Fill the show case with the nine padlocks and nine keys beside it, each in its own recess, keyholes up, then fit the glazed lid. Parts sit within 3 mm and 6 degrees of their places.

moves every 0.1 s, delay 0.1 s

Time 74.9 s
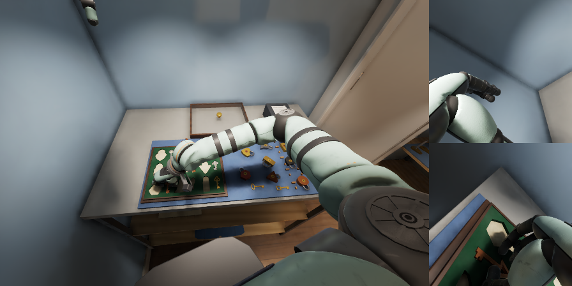C549 R461634313500600500400500502010t514523590i515555591m505537559e554570327 L453510329482598507546515413081t513510603i518411604m503410605e425479247 E478545

Rt500503499i500497499m500500501
Rt500504499i500496499m500500498
hold
Rt500502500m500500497
R501495499m500500499
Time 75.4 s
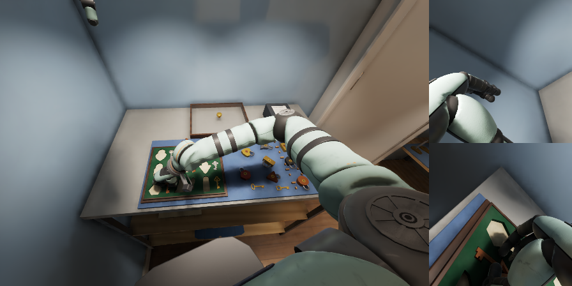C549 R461634313500600500400500502006t514526589i515552590m505537560e554570327 L453510329482598507546514413081t513510603i518411604m503410605e425479247 E478545

R500488499t500498501i500503501m500500501
R502478499500499500500t500495501i499506502m500499503
R506470498500497500500t500494501i499506501
R516470499500491500500m500500503
R529478499500483499500
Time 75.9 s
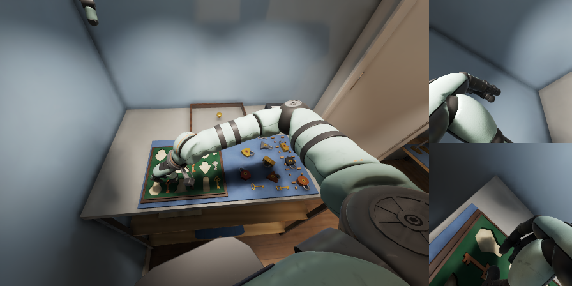C549 R463624313500600500400500498012t514522591i514557592m505536561e556564329 L453510329482598507546514413081t513510603i518411604m503410605e425479247 E478545

R538488499500478499500i500501500m500501501
R543495500500476500500
R544497500499475500500
R544499499499475499500
R543499499499475499500
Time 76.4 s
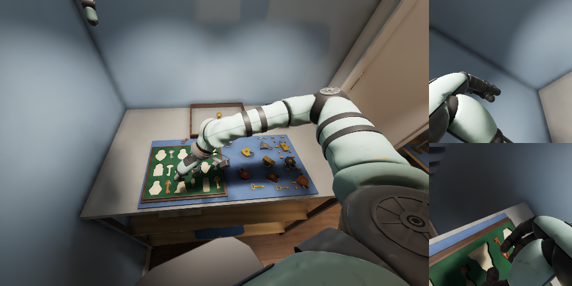C549 R485620314500600501410500457014t514521591i514558591m505537562e572554328 L453510329482598507546515413081t513510603i518411604m503410605e425479247 E478545

R544499500499475499500
R543499500499475500500
R543499499500474500500
R544500499500474499500
R544500500500475499500
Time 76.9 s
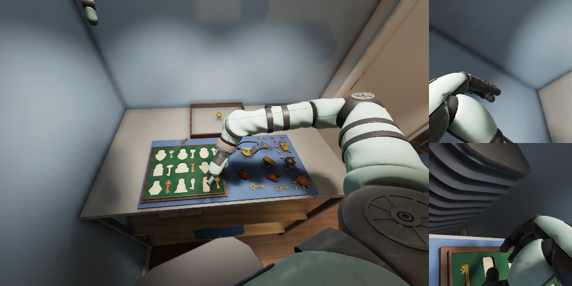C549 R509620314499600501439500421014t514521591i514558591m505537562e588554322 L453510329482598507546515413081t513510603i518411604m503410605e425479247 E478545

R544499500499475499500
R543499500500475498500
R542500500500475498500
R542501499499475499500
R538505499499478499500
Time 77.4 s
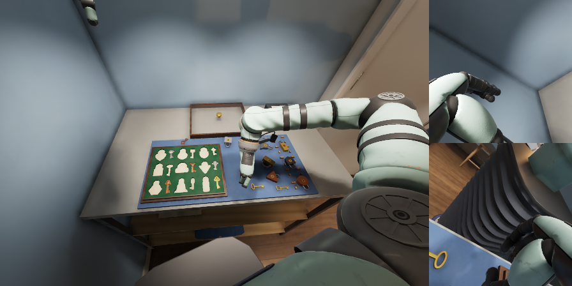C549 R532620314499600500482500402014t514521591i514558591m505537562e597550316 L452510329482598507546514413081t513510603i518411604m503410605e424479247 E478545

R530510499500483499500
R520513499500488499500
R511514499500493499500e498505501
R504510499e497503502
hold
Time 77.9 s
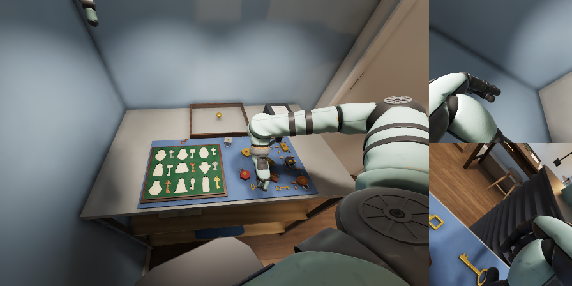C549 R544627314500600499505499400014t514521591i514558591m505537562e600551314 L452511329482598507546515413081t513510603i518411604m503410605e424479247 E478545

hold
hold
R500499499
R500503499t500505500i500495500
R500509499
R500514499501499500500i501495500
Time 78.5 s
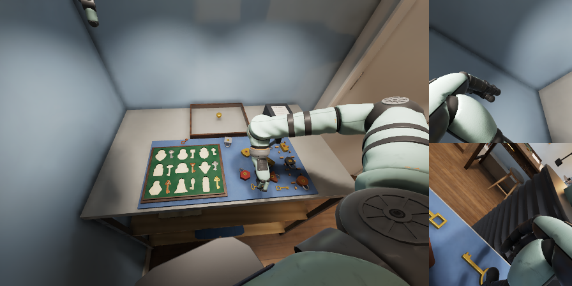C549 R545628314500600500505500400013t514522591i514557591m505537562e600552314 L452511329482598507546515413081t513510603i518411604m503410605e424479247 E478545

R499516499t500502500i501495500
R499514499i500495500
R500510499t500502500i500495500
R500506498t500503500i500495500
R499502499i501495500
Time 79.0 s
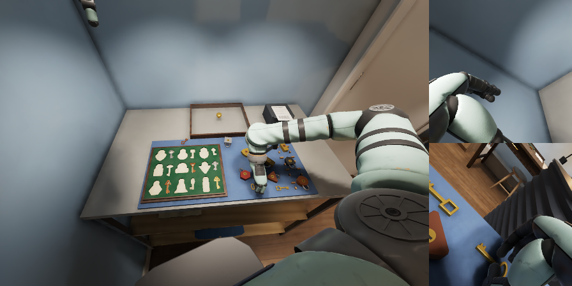C549 R545636315500600500506500400004t514526591i515549592m505537562e599557315 L452511329482598507546514413081t513510603i518411604m503410605e424479247 E478545

R499500499t500504500i501495500
Rt500504500
Rt500504500i500499500
Rt500501498i500498498
Rt501503497i501496497m500500497
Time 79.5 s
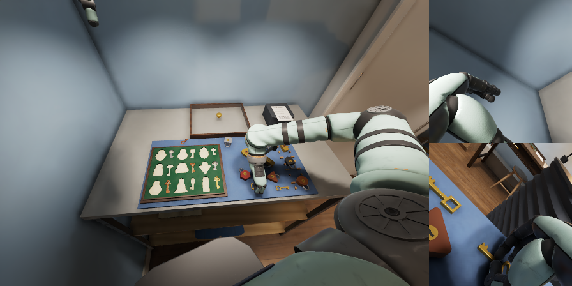C549 R545638315500600500506500400000t515530591i516544592m505537562e598558315 L452511329482598507546515413081t513510603i518411604m503410605e424479247 E478545

hold
hold
Rt500504499i500496498m500500497
hold
R500494499m500500497
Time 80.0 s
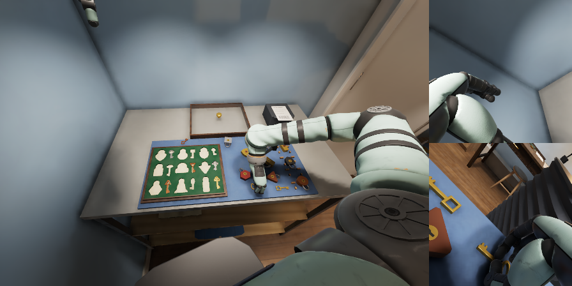C549 R545638315500600500506500400000t515530590i517543591m505537560e598558315 L452511329482598507546515413081t513510603i518411604m503410605e424479247 E478545

R500488499
R499479499m500500497
R498470498
R491467500500505500500
R479471503499512500500
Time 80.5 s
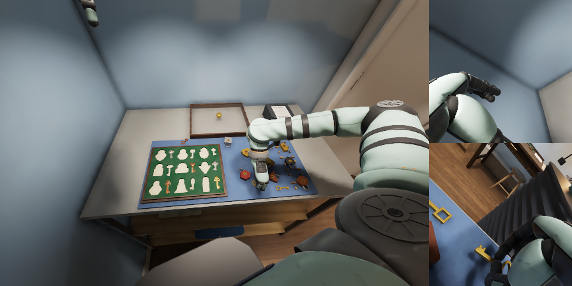C549 R545629314500600501506501400000t515530591i516543592m506537555e600552314 L452511329482598507546514413081t513510603i518411604m503410605e424479247 E478545

R469480505499517500500
R464490506500520500500
R462496506500521500500
R461498506500521500500
R461498506500521500500
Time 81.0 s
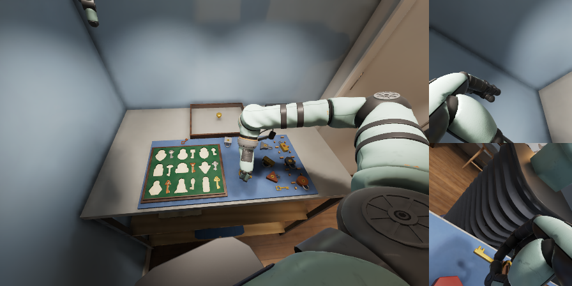C549 R529621318500600500475500403000t514530591i516543591m506537554e595551318 L452511329482598507546514413081t513510603i518411604m503410605e424479247 E478545

R461499506501522501500e483505509
R461499506501522501500
R461499506500522501500
R461499506500522501500
R461499506501521501500
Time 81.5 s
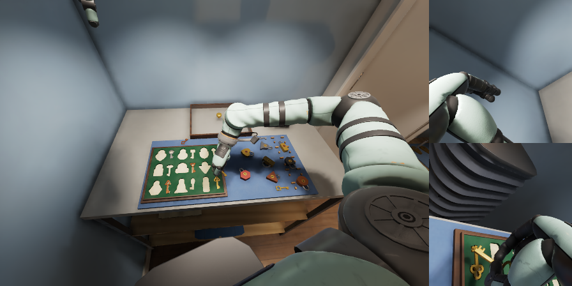C549 R507621322501600499439500421000t514530591i516543591m506537554e585554323 L452511329482598507546515413081t513510603i518411604m503410605e424479247 E478545

R461499506501521501500
R461499506501522501500
R461499506501522501500e476497508
R461499506501522501500
R461498506501522501500
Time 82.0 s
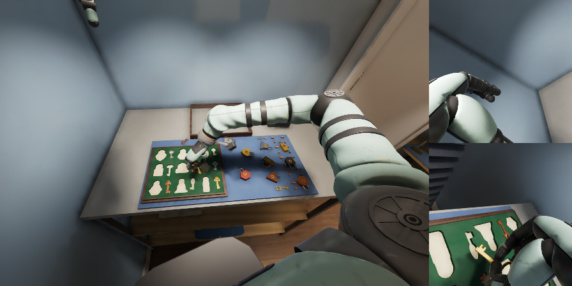C549 R488621326501600499415500448000t515530591i516542591m506537554e573555327 L453511329482598507546515413081t513510603i518411604m503410605e425479247 E478545

R461498506501521501500
R462501505501521500500t501505497i500498500m500501500
R464505505501520500500
R470511504501516501500
R479518503501512501500
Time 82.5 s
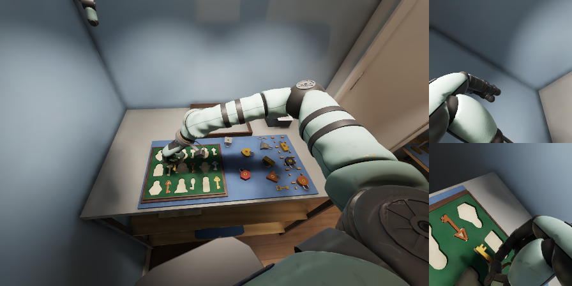C549 R466622330501600499401501489000t515530591i516542591m506537554e557552330 L453511329482598507546515413081t513510603i518411604m503410605e425479247 E478545

R489519501501507501500
R497516500
R500510499
R501504499501500500500
hold
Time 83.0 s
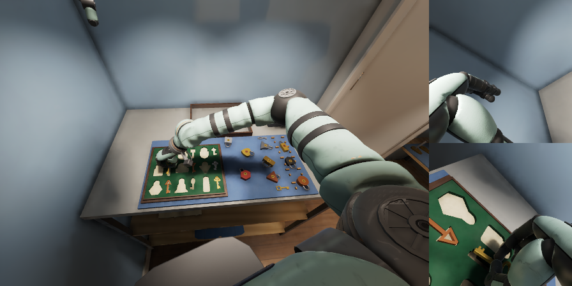C549 R460630331500600499400500500000t515531591i516543592m506538554e550557330 L453511329482598507546514413081t513510603i518411604m503410605e425479247 E478545

hold
hold
R500500499501499500500
R499501499501498500500
R499503499500498500500
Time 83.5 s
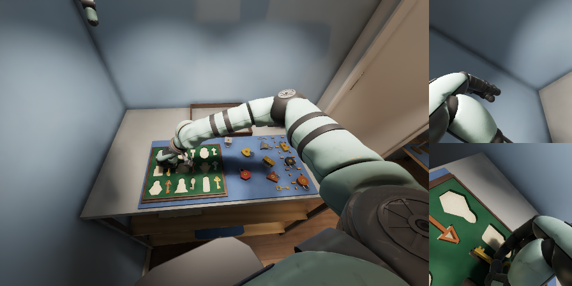C549 R460631331500600500400500500000t515531591i516544593m506538554e550558330 L453511329482598507546515413081t513510603i518411604m503410605e425479247 E478545

R500505498
R500506498
R500506499
R501503499t500504498i501496497
hold
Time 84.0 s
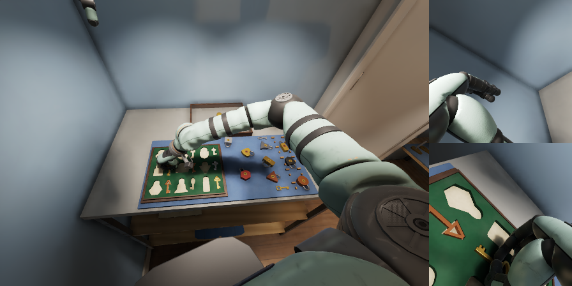C549 R460634331500600500400500498000t515530591i516543592m506538554e549560329 L453511329482598507546515413081t513510603i518411604m503410605e425479247 E478545

hold
Rt500503498i500497498
Rt500501500i500499500
Rt500499500i500501500
Ri500502501
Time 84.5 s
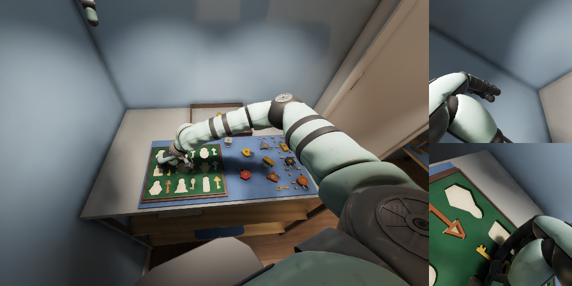C549 R460634331500600500400500498000t515530591i516543591m506538554e550560329 L453511329482598507546514413081t513510603i518411604m503410605e425479247 E478545

Rt500498500i499503501
Rt500497500i499504501
Rt500493501i499509500m500500501
Rt500493501i499510500m500498503
Rt500494500i499509500m500499503
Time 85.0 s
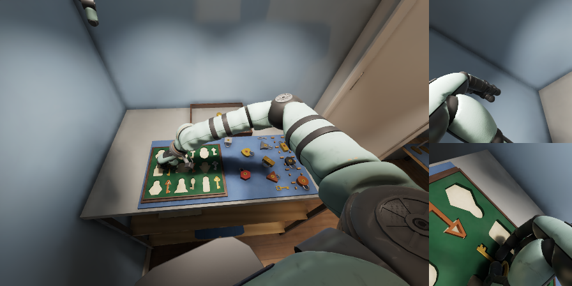C549 R460634331500600500400500498003t514527590i516547591m506538554e549560330 L453511329482598507546515413081t513510603i518411604m503410605e425479247 E478545

Rt500495500i499506500m500500505
Rt500499500i500501500m500500506
Rt500504499i500496499m500500503
Rt501506499i501494499m500500498
Rm500500497
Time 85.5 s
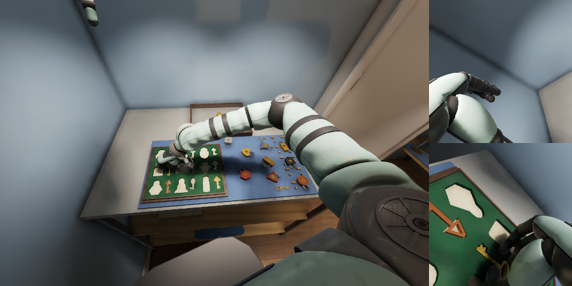C549 R460635331500600500400500498010t514523590i515554591m506536561e550560329 L453511329482598507546514413081t513510603i518411604m503410605e425479247 E478545

Rt500502500m500500497
Rt500501500i500499500m500500497
Rt499497501i499503502m500500504
Rt499499501
Rt500499501m500500502
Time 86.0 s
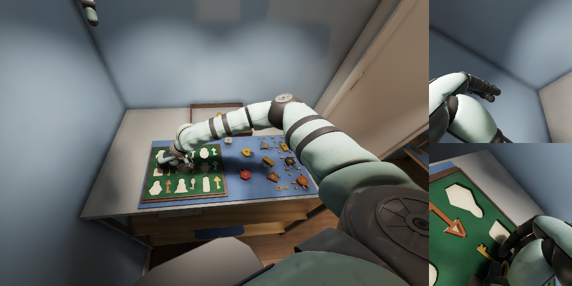C549 R460635331500600500400500498004t515527590i515550590m506536558e550560329 L453511329482598507546515413081t513510603i518411604m503410605e425479247 E478545

Rt500498500i499504501m500500502
R500493499t500493501i499508501
R500485499t500494501i499509501
R503476498500498500500t500497500i500504500
R509469496500496500500
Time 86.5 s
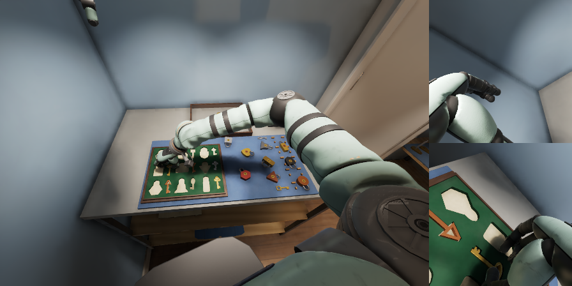C549 R460630331500600500400500498015t514521591i514559592m506536563e550558330 L453511329482598507546514413081t513510603i518411604m503410605e425479247 E478545

R523472495500492500500i500498499
R538480492500487500500i500499500
R548489491499483499500
R552496491499481499500
R552499491499481500500
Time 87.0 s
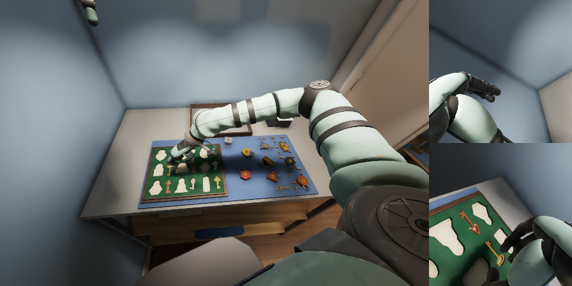C549 R475620329500600501402500479014t514521590i514558592m506536563e566551330 L453511329482598507546515413081t513510603i518411604m503410605e425479247 E478545

R552499490499481500500
R552499490499480499500e537499486
R551500490499480499500e532496486
R551500490499481499500
R552499491500481499500
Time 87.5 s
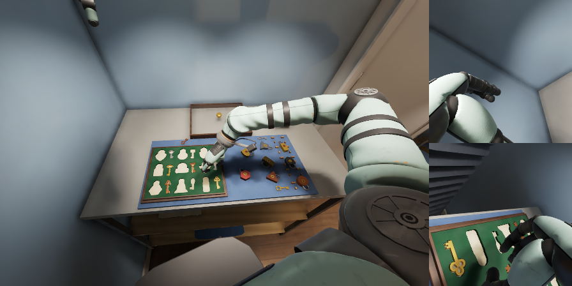C549 R506620323499600501418500443014t514521590i514558592m506536563e588551322 L453511329482598507546515413081t513510603i518411604m503410605e425479247 E478545

R552499491500481499500
R551499491499481499500
R551499491499481499500
R551499491499481499500
R552499490499481499500
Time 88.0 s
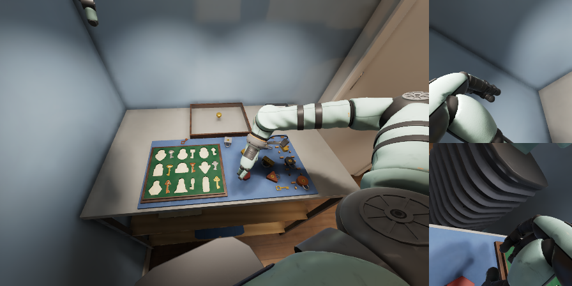C549 R532620320499600501440500420014t514521590i514558592m506536563e603547311 L452511329482598507546514413081t513510603i518411604m503410605e424479247 E478545

R552499490500481499500
R551500491500481499500
R548502491500481498500
R541506492500484498500
R533511493499488499500
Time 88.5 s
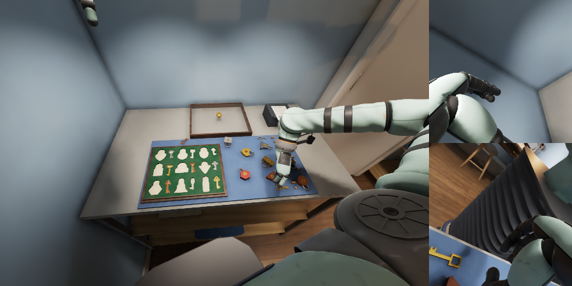C549 R559621315499600501471501404014t514521590i514558592m506536563e613540301 L452511329482598507546515413081t513510603i518411604m503410605e424479247 E478545

R521514496499493499500
R510513498500496499500
R503508498
hold
hold
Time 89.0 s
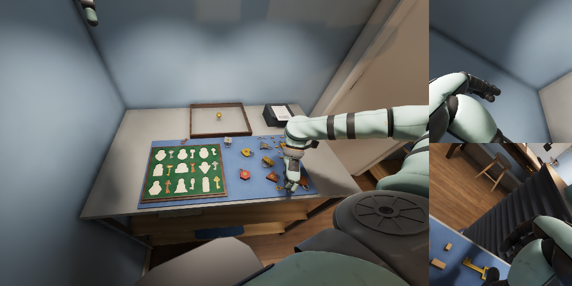C549 R569628313500600500484500401014t514521590i514558592m506536563e614541299 L452511329482598507546514413081t513510603i518411604m503410605e424479247 E478545

hold
hold
R499505499t500504500i500495500e497501504
R499512500t500505500
R499515500i500495500
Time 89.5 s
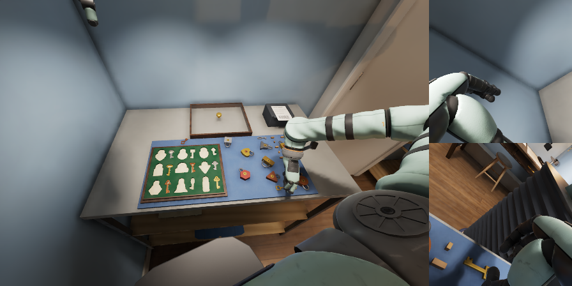C549 R569630313500600500483500401011t514523591i514556592m506536563e614542300 L452511329482598507546515413081t513510603i518411604m503410605e424479247 E478545

R500515499i501495500
R500512499i501495500
R500508499t500502500i501495500
R499504498t500502500i500495500
Rt500503500i500495500
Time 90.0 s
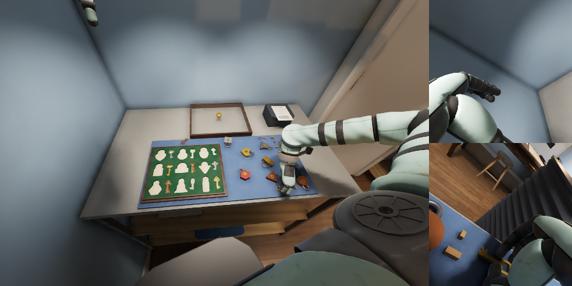C549 R569637314500600500484500401004t514526591i515549592m506536563e612546302 L452511329482598507546515413081t513510603i518411604m503410605e424479247 E478545

R500499499t500504500i500495499
Rt500504500i501496499
Rt500504500i500501500
Rt500501499i500498499
Rt501502498i501496498m500500498
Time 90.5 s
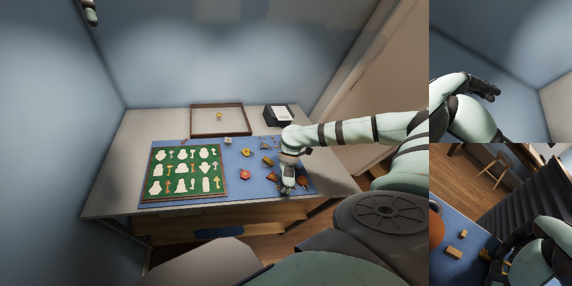C549 R569637314500600500484500401000t514530591i516545592m506536563e612547302 L452511329482598507546515413081t513510603i518411604m503410605e424479247 E478545

Ri501495497m500500497
Rt501503498i501495497
R499496499m500500497
R499490499
R499481499i500496498m500500497
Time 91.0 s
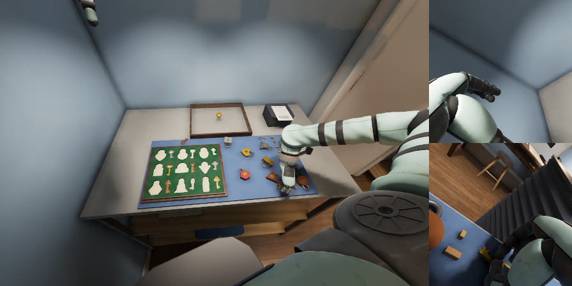C549 R569637314500600500483500401000t515530590i516543591m506536559e612546302 L452511329482598507546515413081t513510603i518411604m503410605e424479247 E478545

R499472498
R494468501500503500500
R482470506500508500500i501497498m500500498
R470477511500513500500
R464487514500516500500
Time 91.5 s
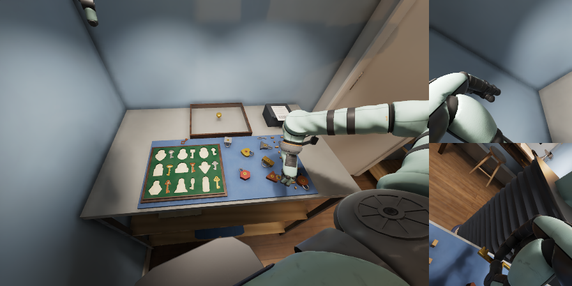C549 R564622316500600501475501403000t515530590i516543591m506536556e614540300 L452511329482598507546515413081t513510603i518411604m503410605e424479248 E478545

R461495515499518500500m500501499
R460498516500519501500
R459498516501519501500
R460498515500518501500
R460498515500518501500e482508517
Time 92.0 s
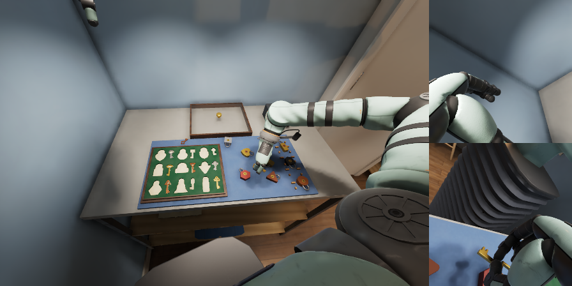C549 R543620325501600500444500417000t515530590i517543591m506537554e607544307 L452511329482598507546515413081t513510603i518411604m503410605e424479247 E478545

R459499515501519500500
R459499516501519500500
R460499516501519501500
R460499516501519501500
R460498515501518501500
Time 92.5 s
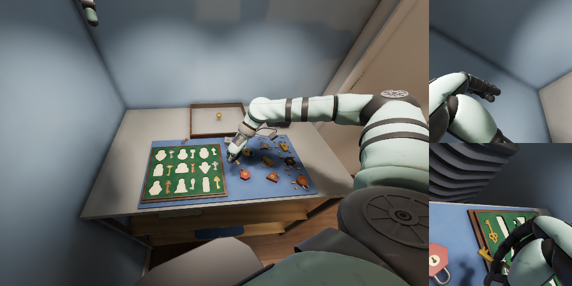C549 R521620334501600499419500441000t515530590i517543591m506537554e597549316 L452511329482598507546515413081t513510603i518411604m503410605e424479247 E478545

R460499515501518500500
R460499516502519500500e474501514
R460499515502519501500e474498513
R460499515501519501500
R461500516501518501500
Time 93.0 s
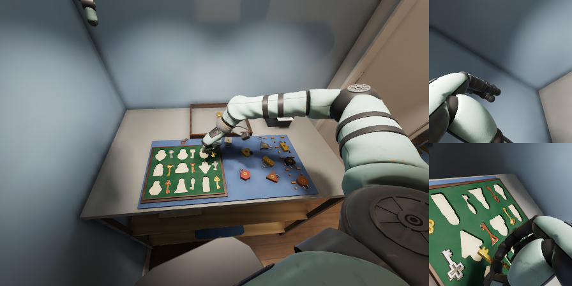C549 R499620343501600499404500473000t515530590i517543591m506537554e584550324 L452511329482598507546515413081t513510603i518411604m503410605e425479247 E478545

R462503515501517500500
R466509513501516500500
R476516509502512501500
R486519505502507501500
R494517501
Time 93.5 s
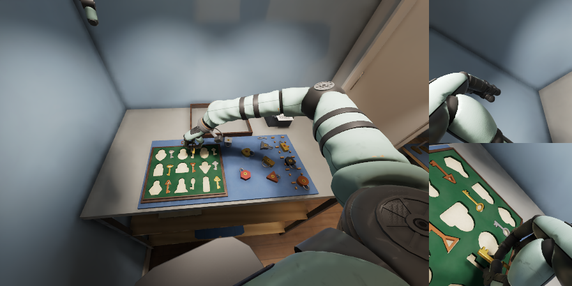C549 R483624350500600499400500498000t515530590i517543591m506537554e569552329 L453510329482598507546514413081t513510603i518411604m503410605e425479247 E478545

R499512499501501500500
R500505499
R500501499
hold
hold
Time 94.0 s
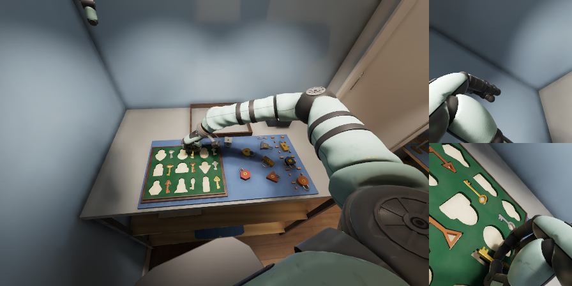C549 R482630351500600500400500501000t515530590i517543591m506537554e566555329 L453510329482598507546515413081t513510603i518411604m503410605e425479247 E478545

R499498498500498500500
R498499498500497500500
R498504498
R499507499
R500507499
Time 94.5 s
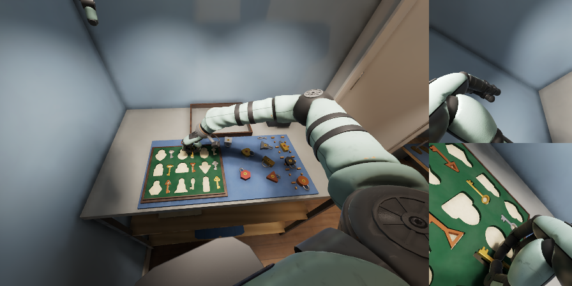C549 R481632351500600500400500498000t515530590i517543591m506537554e566557329 L453510329482598507546515413081t513510603i518411604m503410605e425479247 E478545

R500506499
hold
hold
hold
Rt500504499
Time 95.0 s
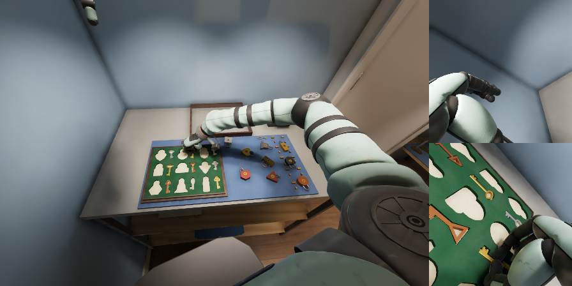C549 R481634351500600500400500498000t515530590i517543591m506537554e565559329 L453510329482598507546515413081t513510603i518411604m503410605e425479247 E478545

R500499498500499500500t500502499i500499499
Rt500499500i500501500
hold
Rt500498500i500502500
Rt500497500i500503500
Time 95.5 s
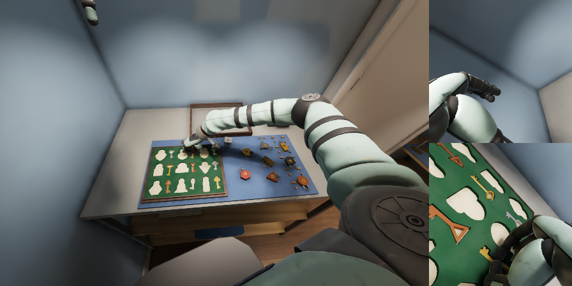C549 R481634351500600500400500497000t515529590i517543591m506537554e565559329 L453510329482598507546515413081t513510603i518411604m503410605e425479247 E478545

Rt500495500i500505500
Rt500495501i499509501m500499504
Rm500500505
Ri498505501m499500505
Ri499503500m499500504
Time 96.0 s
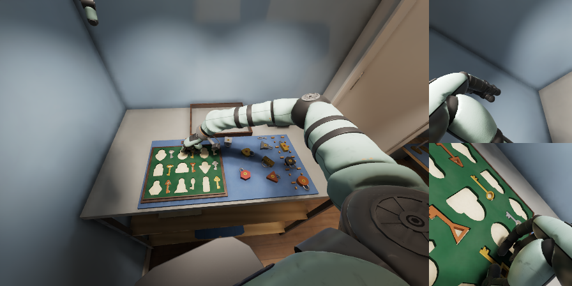C549 R481634351500600500400500497008t515524590i516552591m506537558e565559329 L453510329482598507546515413081t513510603i518411604m503410605e425479247 E478545

Rt500501500i499501500m500500503
Rt500502499i500497499
Rt500504499i500495499m500500498
Rt500503499
Rt500500501i500501501m500500501
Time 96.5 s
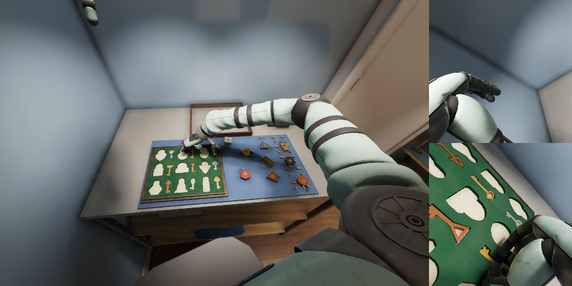C549 R481634351500600500400500497005t515526590i515551591m505537561e565559329 L453510329482598507546514413081t513510603i518411604m503410605e425479247 E478545

R499497499m500500502
R500489499i500503502
R500479499m500500501
R499466499i500501500e502476502
R500456498
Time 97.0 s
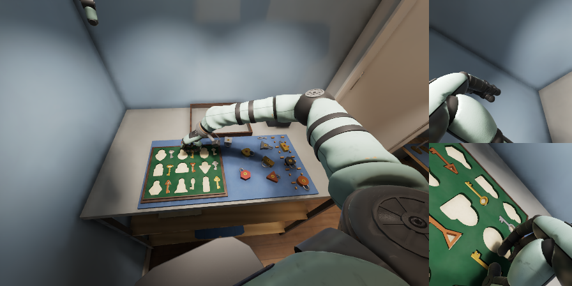C549 R481628351500600500400500498006t515526591i515552592m505536562e566556329 L453510329482598507546514413081t513510603i518411604m503410605e425479247 E478545

R500459498
R500469498
R499482499
R499493499
hold
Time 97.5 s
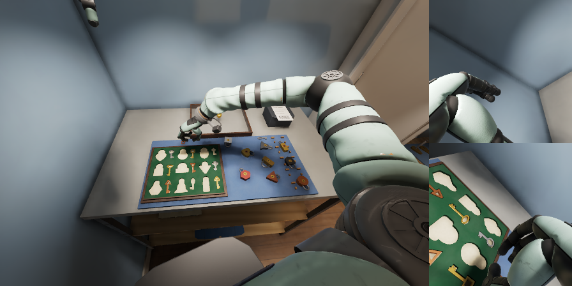C549 R481613351500600500400500498006t515526591i515553592m505536562e569545329 L453511329482598507546515413081t513510603i518411604m503410605e425479247 E478545

hold
hold
R504499500500502499500
R514501507499508498500
R530504517498517497500e520503495
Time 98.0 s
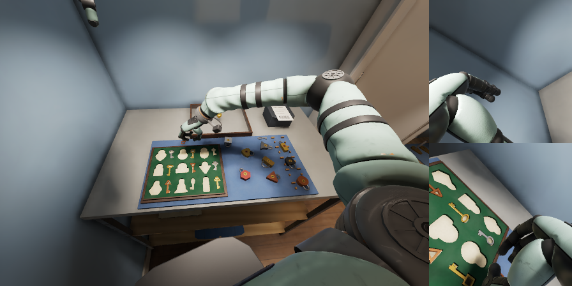C549 R483613352501600500400501500006t515526591i515553592m505536562e569545329 L453511329482598507546515413081t513510603i518411604m503410605e425479247 E478545

R548507525497526496500e532505491
R565508531496535496500e541503486
R578507533497541496500e545500481
R587504532499545496500e546496476
R592500528501546497500e544491472
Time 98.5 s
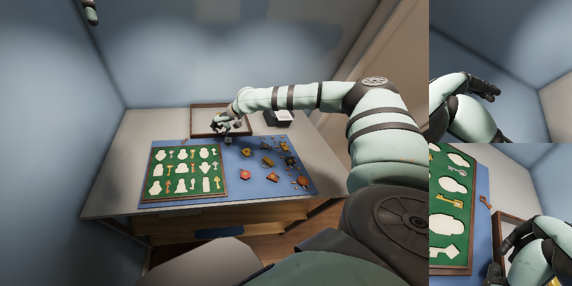C549 R516617367504600491419509558006t515526591i515553592m505536562e588545322 L453511329482598507546514412081t513510603i518411604m503410605e425479247 E478545

R590495522504543498500e540489470
R583491516506539499500e533490470
R570489510506533500500
R553488506506524500500
R533491503504515500500
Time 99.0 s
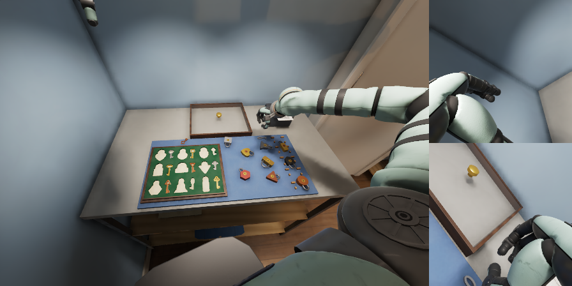C549 R557615377500600496473504596006t515526591i515553592m505536562e608539306 L452510329482598507546515413081t513510603i518411604m503410605e424479247 E478545

R514495500
R503498499501501499500
R499498499
hold
hold
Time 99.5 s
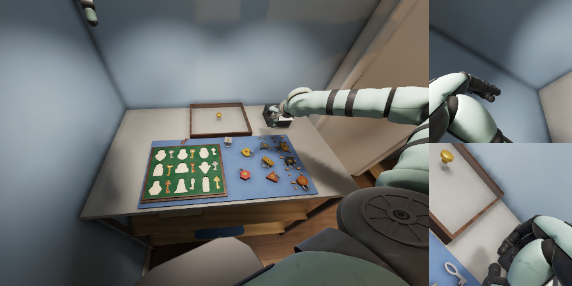C549 R566613378500600500487500599006t515526591i515553592m505536562e611537302 L452511329482598507546514413081t513510603i518411604m503410605e424479247 E478545

hold
hold
R499497498
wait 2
R499506499t500499500i500501500
R499515499t499495500i499505500
